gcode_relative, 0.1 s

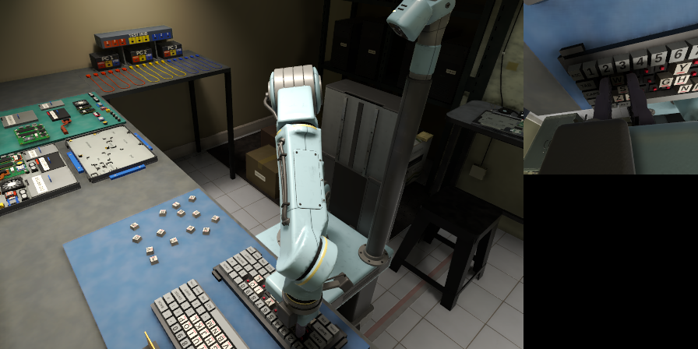R 379 300 904, 0 -1 -100, 0 -100 1, 20. Camera 672 555 1508, -52 -65 -56, -78 62 1

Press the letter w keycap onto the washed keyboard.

G91 G1 X-0.2 Y-1.1 Z1.7
